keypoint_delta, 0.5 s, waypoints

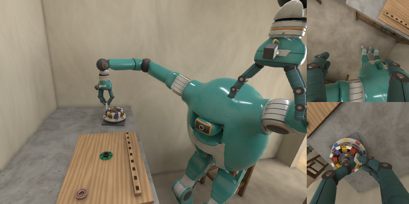R -269 354 906, 7 100 3, -95 5 31, 7, tips 0 -12 146, 12 9 146, -12 16 147. L 279 106 353, 0 100 0, -60 0 80, 126, tips 0 75 145, 12 -74 147, -12 -74 147. Base. Camera 1286, 3 34 94, 100 -8 0

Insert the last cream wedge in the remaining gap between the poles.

R499529499499500503508500500t500502499i500498499m500500500 L500500500 B500500500
